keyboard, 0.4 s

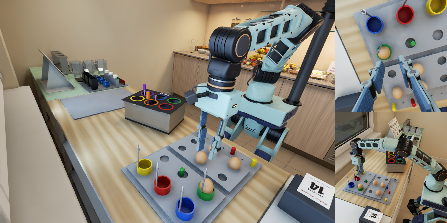R 133 307 393, -1 100 -1, -64 0 77, 33. Base. Camera 491, 3 45 89, 100 -7 0

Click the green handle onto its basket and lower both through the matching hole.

> a42 f56 w48 e6
